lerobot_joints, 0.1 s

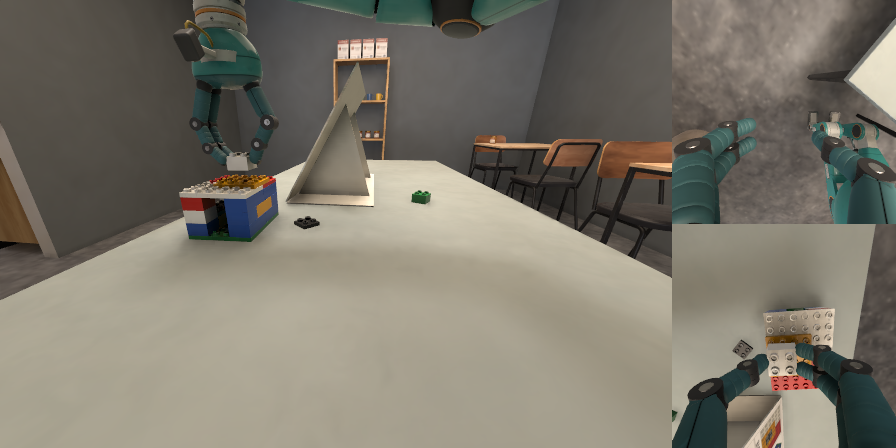R joints 116 44 -63 80 89 -101 2, 581 -70 120, -1 0 -100, 52 86 -1, 27, tips 0 -24 145, 12 20 146, -12 20 146. L joints 136 125 -83 132 -67 100 -52, 330 391 195, 0 0 -100, 0 -100 0, 60, tips 0 39 145, 12 -38 147, -12 -38 147. Torso joints 310. Base. Camera 171 -39 152, 85 -39 -35, -42 -91 0
{"right_j1.pos": 116.2, "right_j2.pos": 44.5, "right_j3.pos": -62.7, "right_j4.pos": 79.9, "right_j5.pos": 88.8, "right_j6.pos": -101.4, "right_j7.pos": 2.3, "right_grip.pos": 21, "right_thumb_x.pos": 0.0, "right_thumb_y.pos": -24.4, "right_thumb_z.pos": 145.3, "right_index_x.pos": 11.5, "right_index_y.pos": 19.8, "right_index_z.pos": 146.2, "right_middle_x.pos": -11.5, "right_middle_y.pos": 19.6, "right_middle_z.pos": 146.1, "left_j1.pos": 136.1, "left_j2.pos": 124.6, "left_j3.pos": -82.9, "left_j4.pos": 131.6, "left_j5.pos": -66.5, "left_j6.pos": 100.3, "left_j7.pos": -52.0, "left_grip.pos": 48, "left_thumb_x.pos": 0.0, "left_thumb_y.pos": 39.3, "left_thumb_z.pos": 145.3, "left_index_x.pos": 11.5, "left_index_y.pos": -38.2, "left_index_z.pos": 146.6, "left_middle_x.pos": -11.5, "left_middle_y.pos": -38.2, "left_middle_z.pos": 146.6, "t1.pos": 310.1, "forward.pos": 0.0, "left.pos": 0.0, "turn_left.pos": 0.0}

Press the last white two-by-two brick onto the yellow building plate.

{"right_j1.pos": 116.6, "right_j2.pos": 43.8, "right_j3.pos": -63.8, "right_j4.pos": 77.1, "right_j5.pos": 87.9, "right_j6.pos": -100.2, "right_j7.pos": -0.4, "right_grip.pos": 10, "right_thumb_x.pos": 0.0, "right_thumb_y.pos": -15.5, "right_thumb_z.pos": 142.8, "right_index_x.pos": 11.5, "right_index_y.pos": 13.2, "right_index_z.pos": 143.5, "right_middle_x.pos": -11.5, "right_middle_y.pos": 12.5, "right_middle_z.pos": 143.7, "left_j1.pos": 136.3, "left_j2.pos": 124.7, "left_j3.pos": -82.6, "left_j4.pos": 131.5, "left_j5.pos": -66.3, "left_j6.pos": 100.6, "left_j7.pos": -52.0, "left_grip.pos": 48, "left_thumb_x.pos": 0.0, "left_thumb_y.pos": 39.1, "left_thumb_z.pos": 145.4, "left_index_x.pos": 11.5, "left_index_y.pos": -38.9, "left_index_z.pos": 146.5, "left_middle_x.pos": -11.5, "left_middle_y.pos": -38.9, "left_middle_z.pos": 146.5, "t1.pos": 308.6, "forward.pos": -0.1, "left.pos": 0.0, "turn_left.pos": 0.0}
